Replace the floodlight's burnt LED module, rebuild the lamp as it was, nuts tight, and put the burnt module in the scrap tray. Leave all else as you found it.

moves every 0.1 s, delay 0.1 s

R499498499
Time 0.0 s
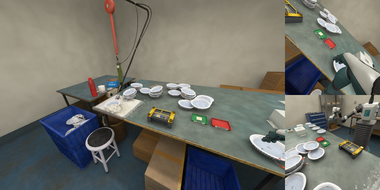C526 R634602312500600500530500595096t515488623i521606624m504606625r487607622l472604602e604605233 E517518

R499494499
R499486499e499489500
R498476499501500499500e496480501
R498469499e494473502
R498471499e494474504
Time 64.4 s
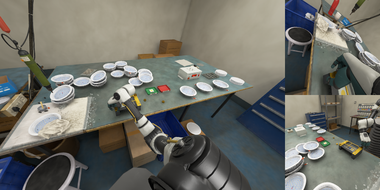C541 R452639367500600500402500521017t515524624i515570625m506543574r490540566l479539559e518622307 E455538

R519498528t499500500
R524497507
R514499477t498503500
R498497461t500501500
R482498469
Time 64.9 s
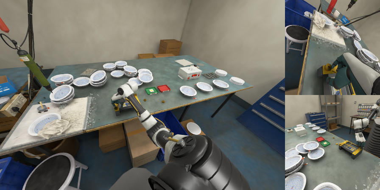C541 R459639370500600500402499521021t515524624i513576626m506543574r490540566l479539559e525622306 E455538

R478499492i501492499
R486498520i500498499
R502499535
R518498527
R523498507t494505499i500501500
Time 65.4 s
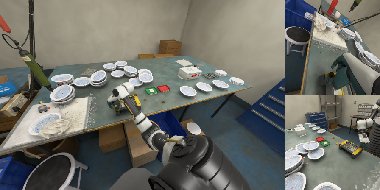C541 R455639375500600500402500521021t518520625i515569625m506543574r490540566l479539559e521619312 E455538

R514499478
R498497462
R482498468
R477499490i501491500
R485498520i500497500
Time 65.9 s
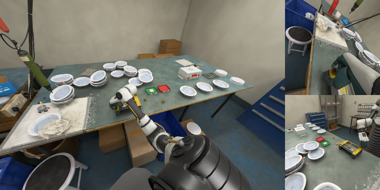C541 R455639366500600500402500521018t515524624i515571625m506543574r490540566l479539559e520623305 E455538

R502499536i500499500
R518498528
R523498507
R514499477
R498497461
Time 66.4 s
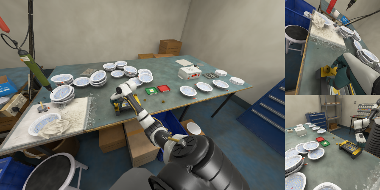C541 R459639373500600500402500521019t515523624i514573626m506543574r490540566l479539559e526620309 E455538

R482498469
R477498491i502491499
R485498520i500498500
R500499534
R511498519t499500500
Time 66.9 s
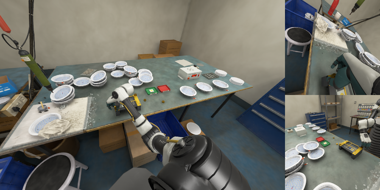C541 R453639373501600499402501521023t520518625i515570625m506543574r490540566l479539559e519620310 E455538

R510496495t495502500i500494500
R506497484t499502500i500497500
R502496490t501508499i501492498m500500499r500500499l500500499
Rt500511500i500499500m500501500r500499500l500499500
R500499499t500504499i500495499r500500499l500499500
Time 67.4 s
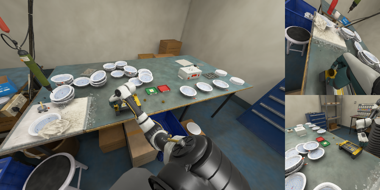C541 R456638371500600500402500521014t516526624i516566625m506543574r490540566l479539559e522621309 E455538

Rt500506498i501489497m500500498r500500498l500500498
Rt501511496i503481494m500500497r500500497l501500497
Ri503483495m500500497r500500497
Rt501513496i502483495m500500497r500500497l501501497
R501496499m500500497r500500497l501500497
